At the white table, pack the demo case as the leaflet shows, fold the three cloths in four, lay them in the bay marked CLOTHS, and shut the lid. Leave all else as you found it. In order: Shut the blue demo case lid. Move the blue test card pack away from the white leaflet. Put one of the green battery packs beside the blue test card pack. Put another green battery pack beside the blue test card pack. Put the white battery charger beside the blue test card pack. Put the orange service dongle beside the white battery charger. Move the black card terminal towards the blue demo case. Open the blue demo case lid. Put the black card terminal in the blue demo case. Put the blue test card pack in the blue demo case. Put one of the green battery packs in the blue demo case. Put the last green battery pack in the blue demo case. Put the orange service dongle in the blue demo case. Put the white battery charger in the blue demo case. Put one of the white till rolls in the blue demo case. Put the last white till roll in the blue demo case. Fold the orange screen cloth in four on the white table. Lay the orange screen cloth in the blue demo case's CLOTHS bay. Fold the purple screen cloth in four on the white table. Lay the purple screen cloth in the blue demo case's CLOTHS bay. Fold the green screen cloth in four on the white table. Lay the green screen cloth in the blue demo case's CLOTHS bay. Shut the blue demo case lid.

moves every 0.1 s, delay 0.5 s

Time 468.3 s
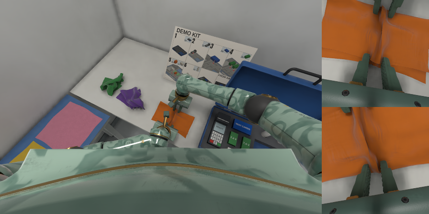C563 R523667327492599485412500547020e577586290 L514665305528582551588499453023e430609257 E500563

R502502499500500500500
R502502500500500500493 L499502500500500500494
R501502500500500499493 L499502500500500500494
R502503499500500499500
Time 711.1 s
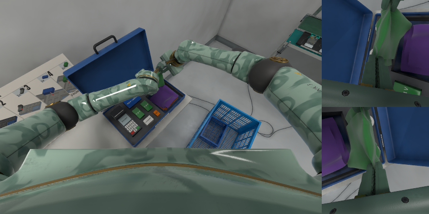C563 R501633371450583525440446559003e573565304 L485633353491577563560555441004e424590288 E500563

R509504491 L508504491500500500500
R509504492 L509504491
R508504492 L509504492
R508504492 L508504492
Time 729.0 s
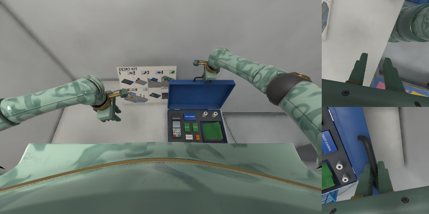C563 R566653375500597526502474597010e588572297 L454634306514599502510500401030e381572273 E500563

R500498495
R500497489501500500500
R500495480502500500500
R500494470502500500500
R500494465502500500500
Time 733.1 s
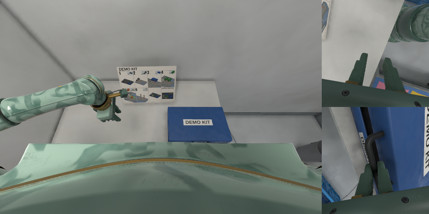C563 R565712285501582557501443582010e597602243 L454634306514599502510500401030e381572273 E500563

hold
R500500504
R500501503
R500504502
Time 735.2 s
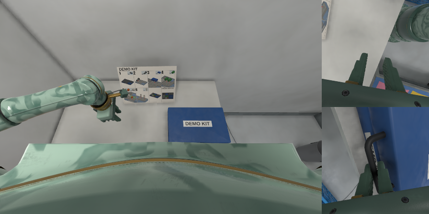C563 R565720285502580561501439580010e586607242 L454634306514599502510500401030e382572273 E500563

hold
R500500500500500500516
hold
hold
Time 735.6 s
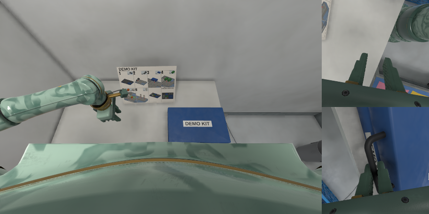C563 R565719284502580559501441580010e587607242 L454634305514599501510500401030e381572273 E500563

hold
hold
hold
R501500500
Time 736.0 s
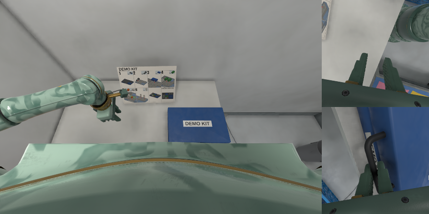C563 R565720285502581559501441580011e587607243 L454634306514599502510500401030e381572273 E500563

hold
R500497498e504498503
R500494496
R501490493
R501485489
R500481488
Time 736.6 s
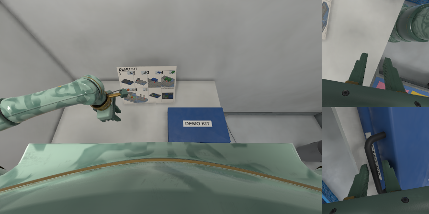C563 R565720285501581559501441581026e587607243 L454634306514599502510500401030e381572273 E500563

R500479488500500500508
R500475491
R500471495500500500515
R501466500499500500500
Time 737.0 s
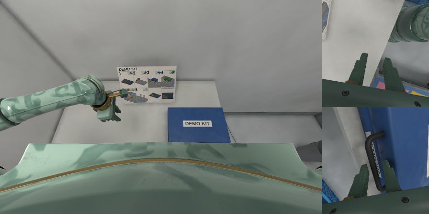C563 R565717283502581559501441581026e590606242 L454634306514599502510500401030e381572273 E500563

R503464506497500501509e528479506
R506464511494500501500e528476512
R508463515492500500508e527474515
R509462517491500500500
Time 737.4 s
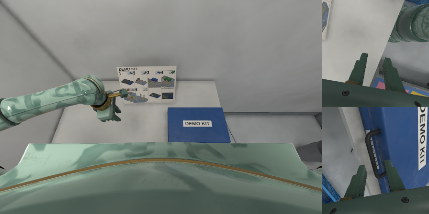C563 R564708278502581559501441581034e600601239 L454634306514599502510500401030e381572273 E500563

R509463517490500500508
R509465517490500500500
R508467516491500500503
R506476511493500500500
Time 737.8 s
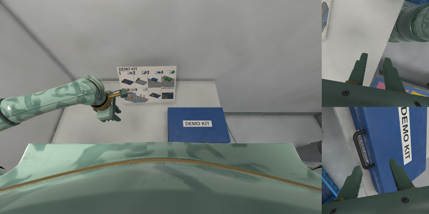C563 R566692280501584554502446584051e613591240 L454634306514599502510500401030e381572273 E500563

R504485507496500500500
R501492504
hold
R500500500
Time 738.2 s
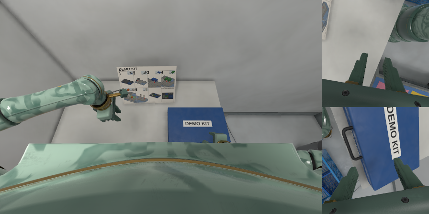C563 R570676287501591541502459591067e623579247 L454634306514599502510500401030e381572273 E500563

hold
hold
hold
hold
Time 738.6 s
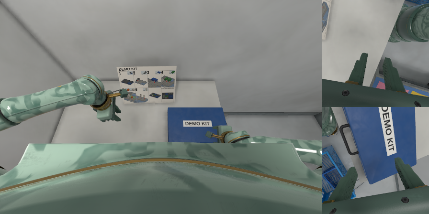C563 R572668290501594534502466594070e626574249 L454634306514599502510500401030e381572273 E500563

R500500500
hold
hold
hold
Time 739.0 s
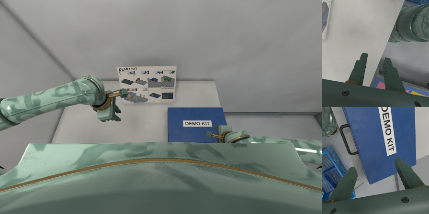C563 R572668290501594535502465594070e626574249 L454634306514599502510500401030e381572273 E500563

hold
hold
hold
hold
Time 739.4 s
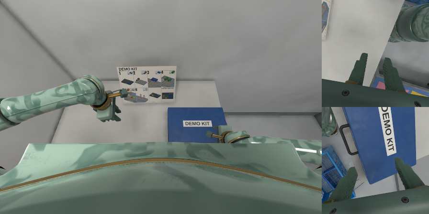C563 R572668290501594535502465594070e626574249 L454634306514599502510500401030e381572273 E500563

done
